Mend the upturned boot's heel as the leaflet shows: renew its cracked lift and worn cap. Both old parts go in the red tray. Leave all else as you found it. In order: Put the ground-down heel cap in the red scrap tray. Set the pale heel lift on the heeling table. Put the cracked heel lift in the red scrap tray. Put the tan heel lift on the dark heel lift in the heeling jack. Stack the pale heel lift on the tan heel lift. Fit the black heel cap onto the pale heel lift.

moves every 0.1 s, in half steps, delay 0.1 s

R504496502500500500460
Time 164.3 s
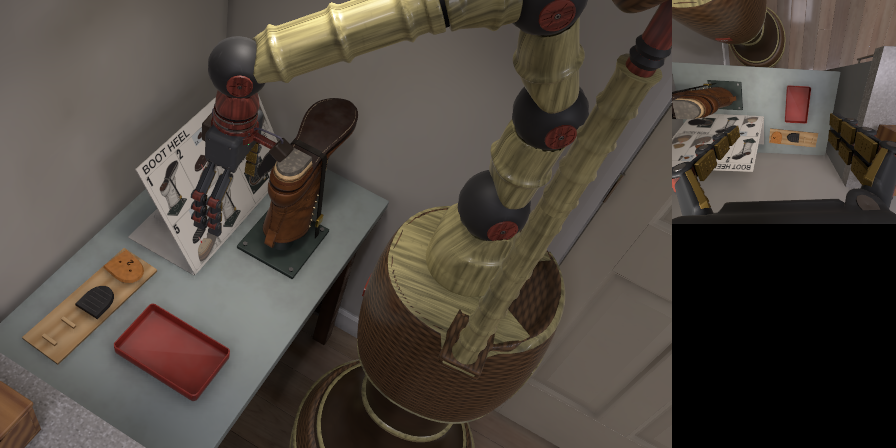C549 R491726444500600501460501409132e590619455

R507498507500496500460
R510502519500490500460
R518508542500476500500
R529514565500462500460
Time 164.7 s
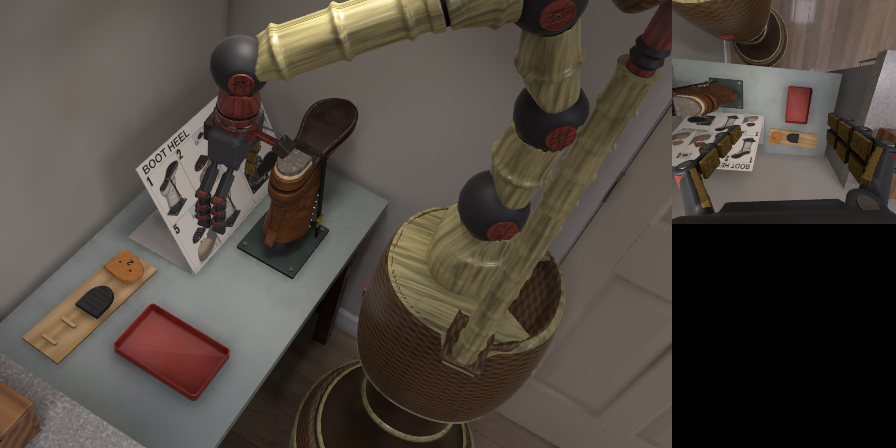C549 R493727448501600501468501405121e591619456

R539518591500448502463
R547524610500438502500
R550526620500432500500
R550528622502430500500
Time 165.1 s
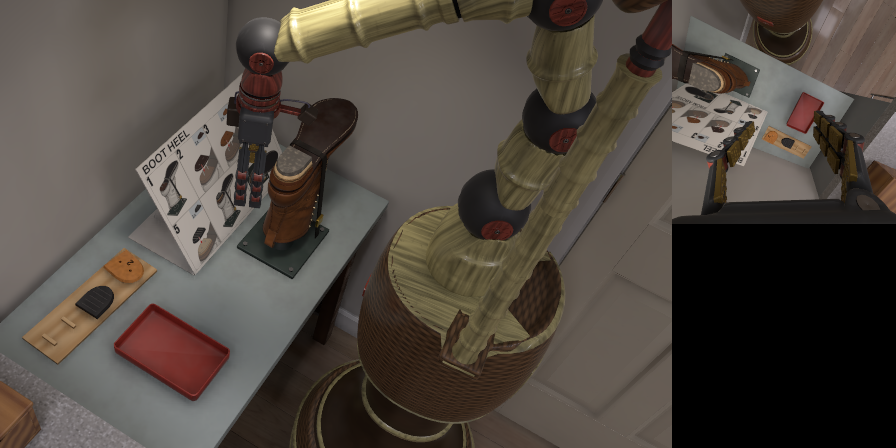C549 R502732469500600499510499400085e597618459

R550528622502430502500
R550528622502428502500
R550526622504428500500
R550528622504430500500
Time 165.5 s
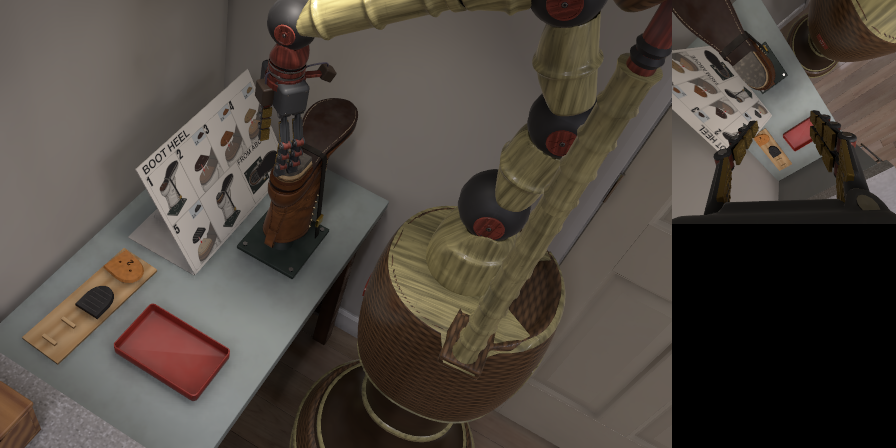C549 R512739494500600499558499418084e598619462

R545530612504436500500
R540530596504444502500
R529532569504460502500
R518536538504478500500
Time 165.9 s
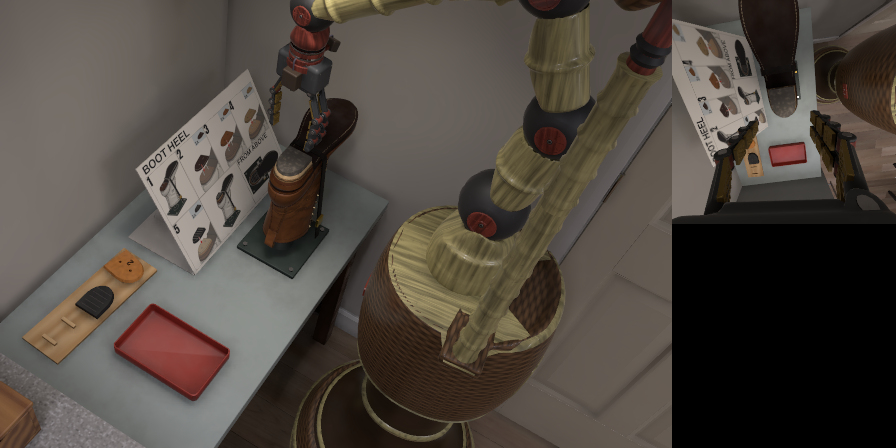C549 R519745514499600499585500447084e595620467

R510534515
R502524504502498500500
R502510500
R502502500
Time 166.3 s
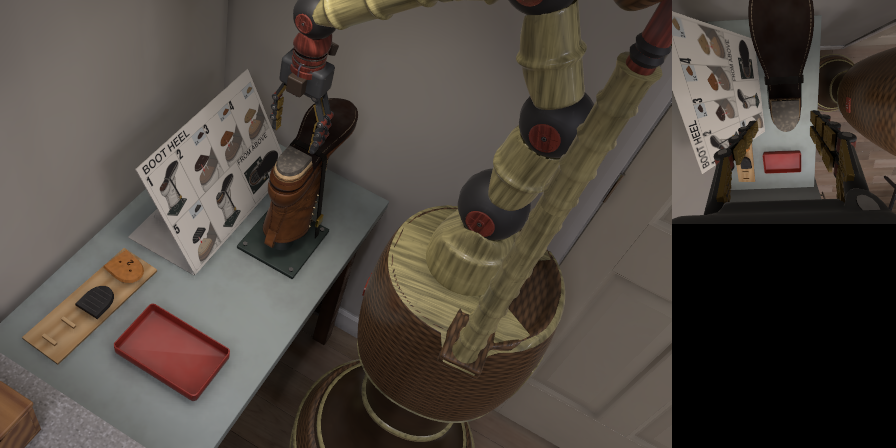C549 R520751516500600499587500451084e593621469

hold
hold
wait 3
R504496500
R504494500
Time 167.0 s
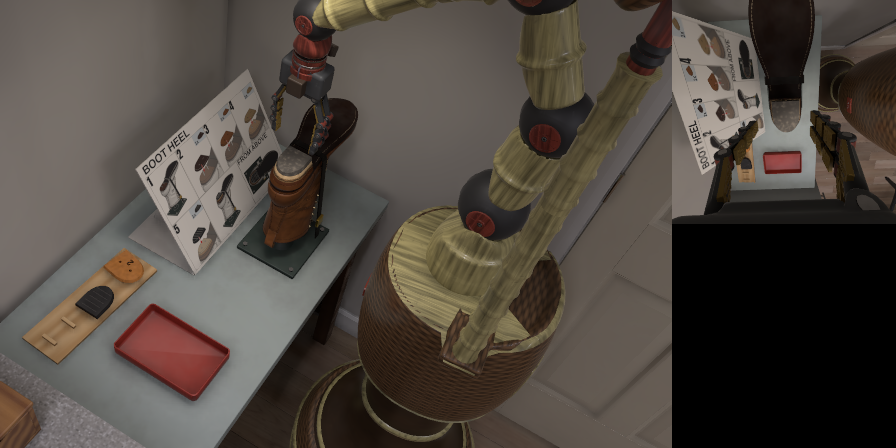C549 R520751516500600500587500451084e593621469

hold
hold
hold
R504508500
R504522498500498500500
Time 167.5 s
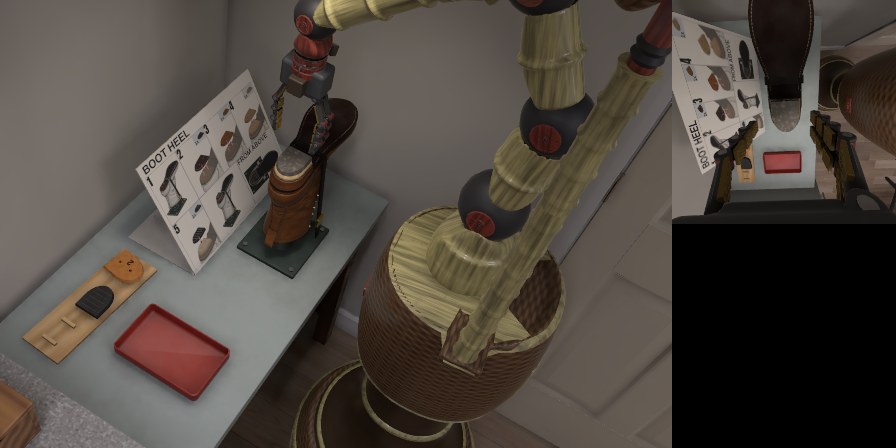C549 R520751516500600500587500451084e593621469

R505542493
R503554492502498500500
R503552494
R504542498
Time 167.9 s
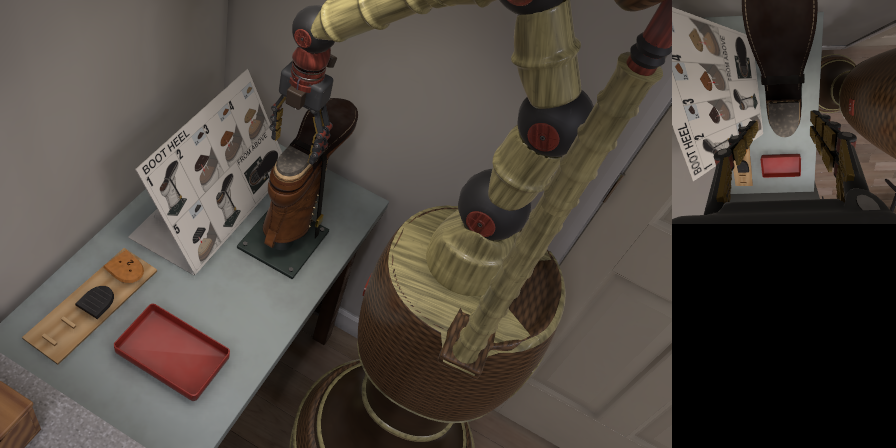C549 R521761515500600500588500452084e588623472

R504526500
R504516500
hold
R502500500
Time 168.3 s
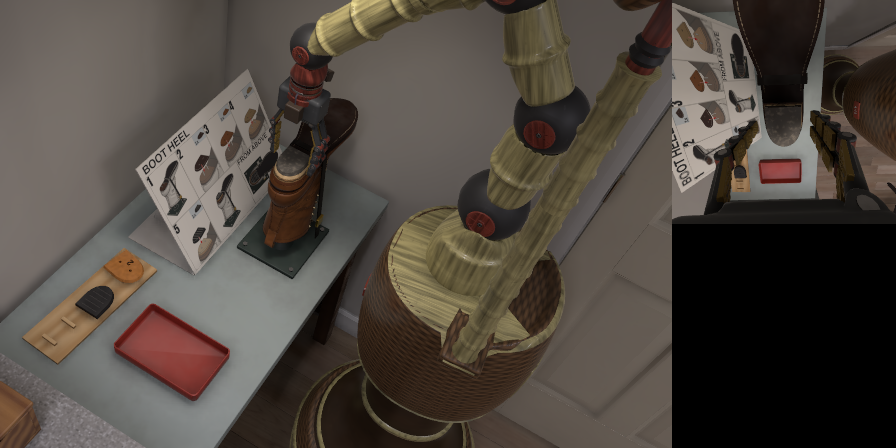C549 R521767515500600500588500452084e585625473

hold
R502498500500500500460
R502496500500500500460
R502496500500500500460
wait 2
R502498500500500500460
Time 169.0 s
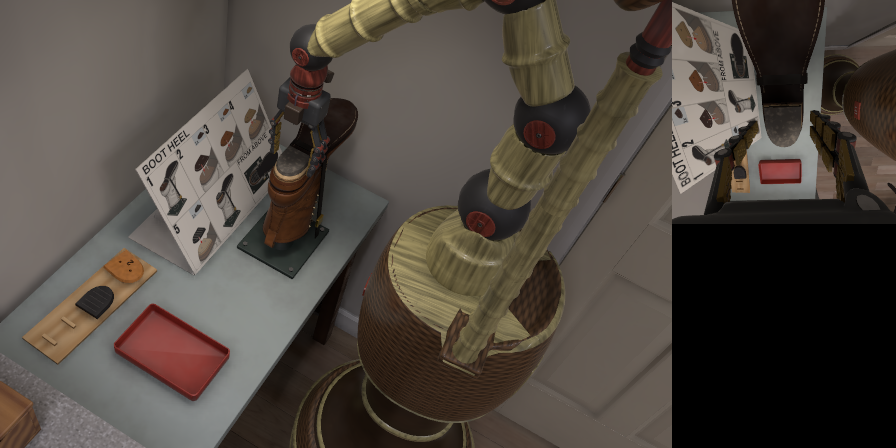C549 R521767515500600500588500452079e585625473

R502498500500500500460
R502498500500500500460
R504498500500500500460
R504498500500500500490
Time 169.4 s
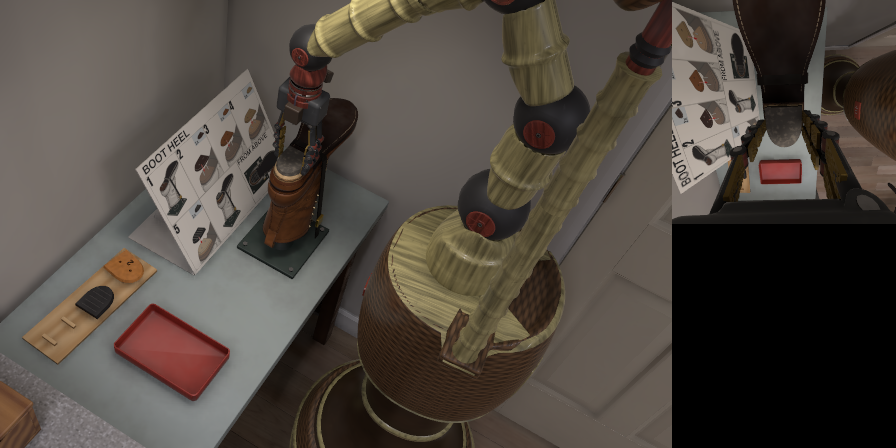C549 R521767515500600500588500452058e585625473

R504498500500500500490
R504498500500500500490
hold
hold
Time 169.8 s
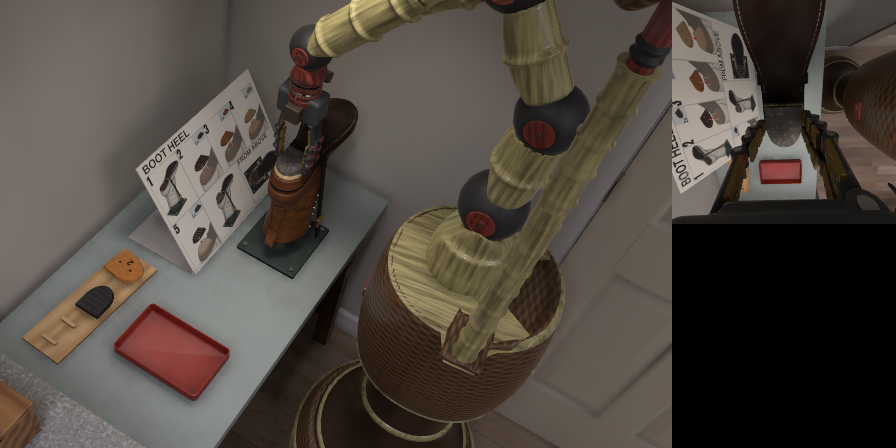C549 R521767515500600500588500452057e585625473

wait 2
R504486500
R502472498
R497454492
R488450481
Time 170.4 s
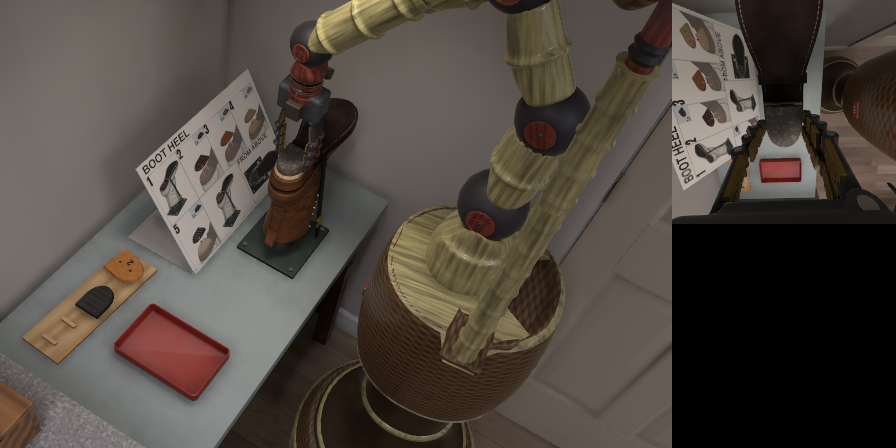C549 R521762514500600501588500452057e588623471

R466462461
R446486441
R432512420
R425530411
